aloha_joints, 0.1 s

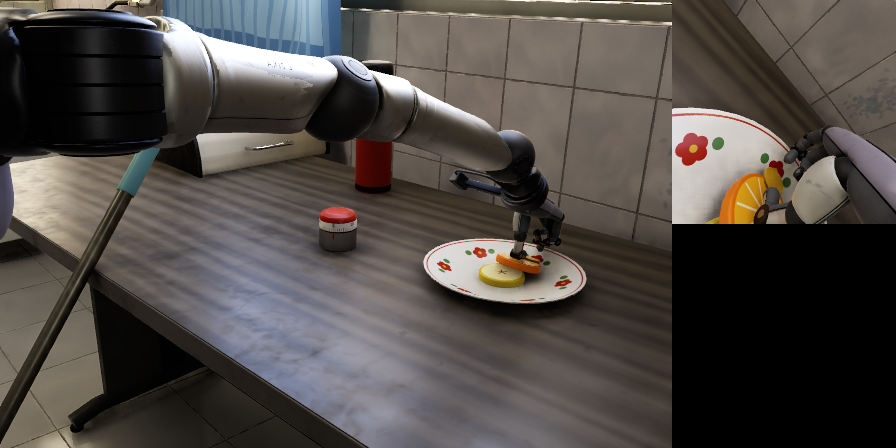R joints 83 37 -50 31 -106 30 161, 492 -655 770, 1 -2 -100, 60 -80 2, 20, tips 14 17 91, 14 61 91, 5 37 59, -9 34 53. Torso joints 715. Camera -427 -320 1156, 94 -4 -34, -4 -100 1
[1.447, 0.643, -0.877, 0.535, -1.856, 0.530, 2.810, 0.24, 0.014, 0.017, 0.091, 0.014, 0.061, 0.091, 0.005, 0.037, 0.059, -0.009, 0.034, 0.053, 0.715]

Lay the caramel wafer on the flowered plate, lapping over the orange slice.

[1.510, 0.625, -0.890, 0.600, -1.857, 0.534, 2.769, 0.25, 0.014, 0.017, 0.091, 0.014, 0.061, 0.091, 0.005, 0.037, 0.059, -0.009, 0.034, 0.053, 0.715]
